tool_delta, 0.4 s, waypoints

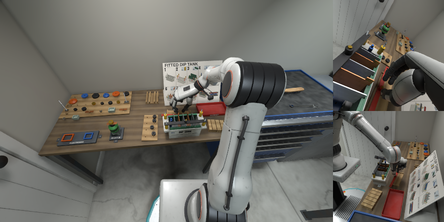R 89 633 570, -7 100 0, -100 -7 3, 22, tips 21 45 176, 34 88 178, 9 88 178, -14 57 94, -30 55 85. Base. Camera 710, 0 75 66, 100 0 0

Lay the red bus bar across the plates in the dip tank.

R501499531500500500499t500501500i500499500m500498500r500500500l500500500 B500500500
